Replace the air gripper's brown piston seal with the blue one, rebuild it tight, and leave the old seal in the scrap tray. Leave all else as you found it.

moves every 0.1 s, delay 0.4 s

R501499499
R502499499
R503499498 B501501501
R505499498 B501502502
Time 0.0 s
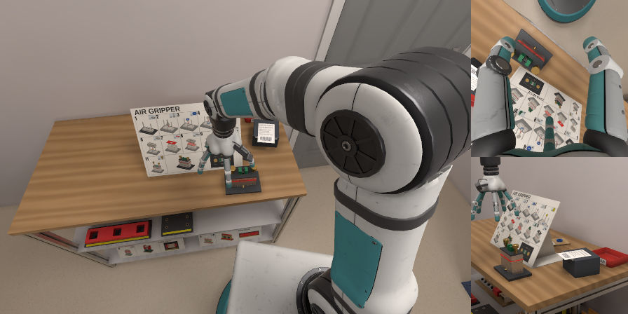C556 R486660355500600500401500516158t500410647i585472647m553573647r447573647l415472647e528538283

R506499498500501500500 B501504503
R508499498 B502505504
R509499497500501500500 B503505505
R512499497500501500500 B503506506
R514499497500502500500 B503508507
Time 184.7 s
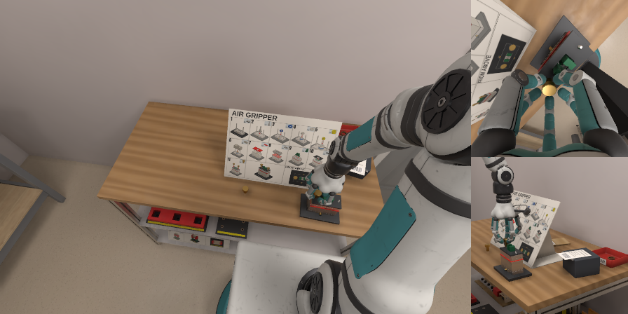C556 R568686338500600500454500411032t500477647i523493647m514519647r486519646l478493646e554537285

R501499499501503500500t500505500m497495500
R500499499500503500500t500505500i495501500r503496500l504501500
R500500499500507500500t500501500i495502500m501500500r503496500l504501500
R500500499500517500500t500503499i496502498m497497498r502497499l503501499
R500500499500530500500t500508495i489504493m492490493r506491494l509503494
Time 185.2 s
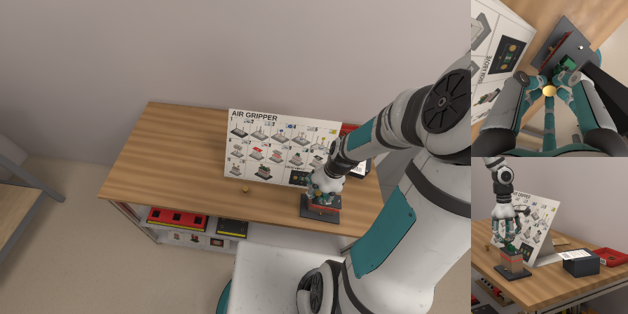C556 R568686338500600500453500412025t500480647i520494647m512517646r488517647l480494646e554538285

R501500499500542500500t500513492i483506488m488485489r510485489l516505490
R501500499500550500500t500514492i480507487m487484488r511484488l518506489
R500499499500553500500i482507489m488484489r510484489l517505490
R500499499500553500500
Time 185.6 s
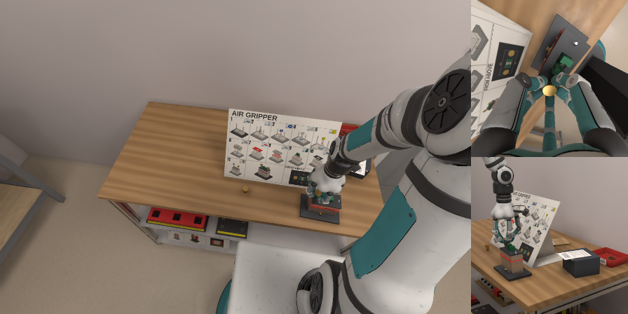C556 R568686338500600500437500422022t500481647i518494648m512515647r489516647l482494647e554537285

R500499499500553500500
R500499499500553500500
R501499499500553500500
R501499499500553500500
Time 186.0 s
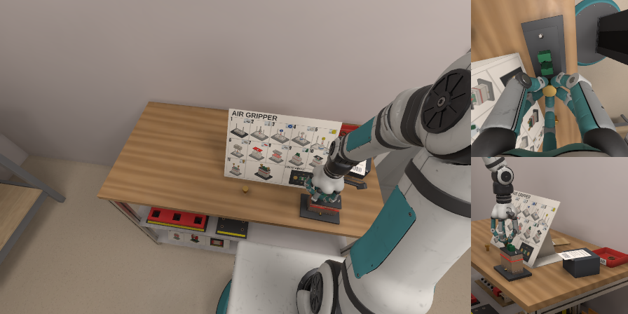C556 R568686338500600500401500484020t500482646i517494646m510514646r490515646l483494646e554538285

R501499499500553500500
R501499499500553500500
R501499499500553500500
R501499499500553500500
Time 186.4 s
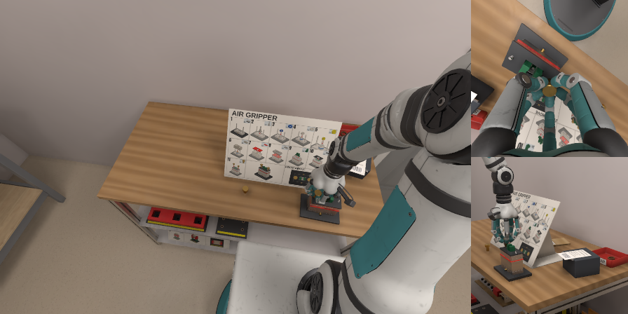C556 R568686338500600500425500566020t500482646i517494646m510514646r490515646l483494646e554538285

R501499499500553500500
R501499499500553500500
R501499499501553500500
R501499499501553500500
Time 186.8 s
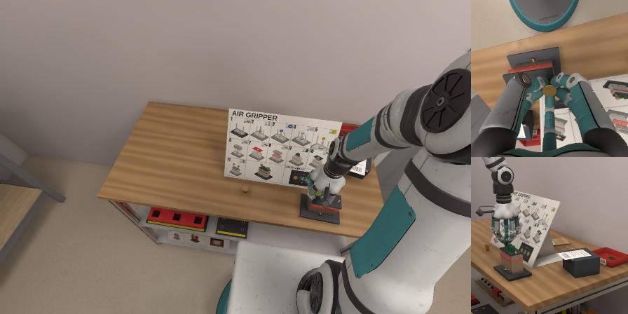C556 R568686338500600500484500599020t500482646i517494646m510514646r490515646l483494646e554538285

R501499499500553500500
R501499499500553500500
R501499499500553500500
R501499499500553500500
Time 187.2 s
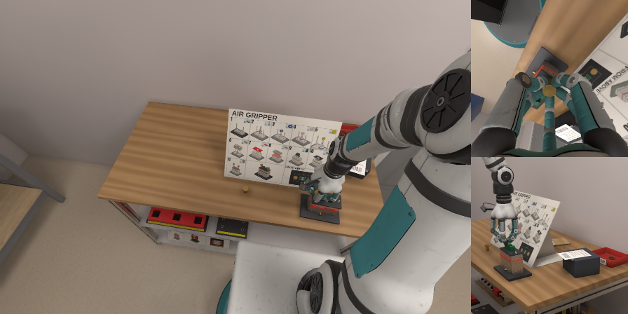C556 R568686338500600500559500581020t500482646i517494646m510514646r490515646l483494646e554538285

R501499498500553500500
R501499498501553500500
R501499498501553500500m490484490r510484489l516507490
R501499499500553500500
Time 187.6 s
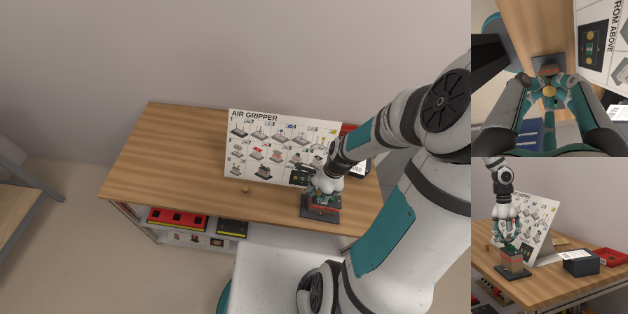C556 R568686338500600500599500516020t500482646i517494646m510514646r490515646l483494646e554538285

R500499499500553500500
R500498499500552500500
R501499498500552500500
R501499499500552500500
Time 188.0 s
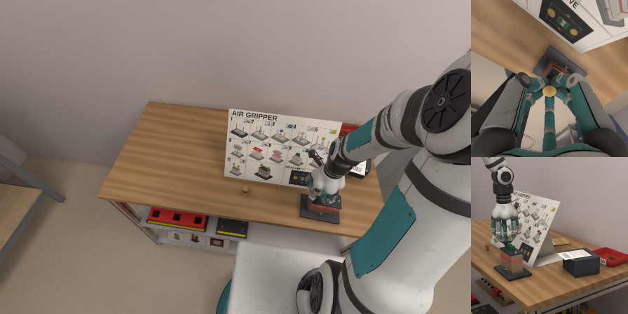C556 R568686338500600500575500433020t500482646i517494646m511514646r490515646l483494646e554538285

R500499499500536500500
R501499499500515500500
hold
hold
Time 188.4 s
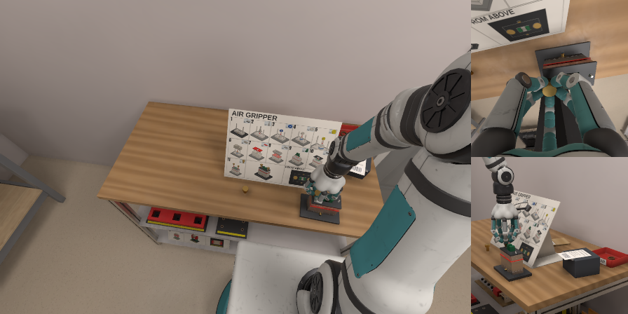C556 R568686338500600500507500400020t500482646i517494646m511514646r490515646l483495646e554538285

R500499499501498500500t500511494i485507491m490487491r508485491l514505492
R500499499501497500500t500505498i493503497m496494497r503494497l506502497
R501499499500497500500t500499500i500499500m500499500r500501500l499500500
R500499499500496500500m501500500
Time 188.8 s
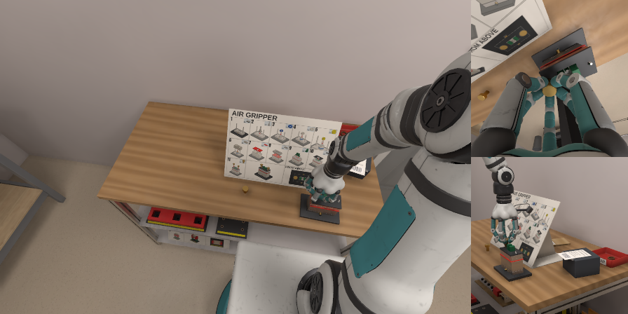C556 R568686338500600500494500400020t500482646i517494646m511514646r490515646l483495646e554538285

R500499499500487500500i501500500m501500500r500501500
R501499499500475500500t500499499i501500499m501500499l499500499
R501499499500462500500t500498499i502499499m501501499r499502499l498500499
R500499498500453500500t500497499i503499499m502502499r498503499l497500499
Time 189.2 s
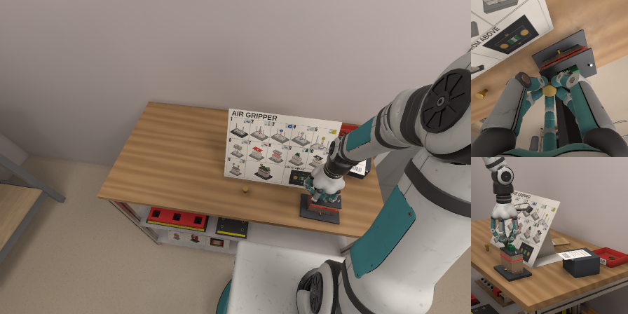C556 R568686338500600500497500400022t500481647i518494647m511515647r489516647l481494646e554538285

R500500498500448500500t500497500l497500500
R501500499500447501500m502502500l499500500
R501499499500447501500t500499501i501500501r499501501l499499501
R501499499500447500500i501500501m501501501r499500501
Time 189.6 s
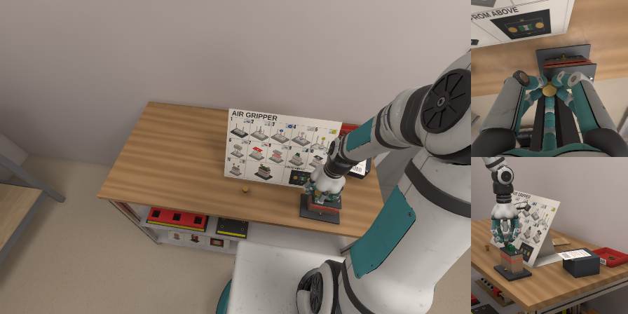C556 R568686338500600500540500408026t500479646i520493646m512516646r488517646l480494645e554538285

R500499499500447500500
R500500499500448500500l500500501
R501499499500448500500
R501499499500447500500
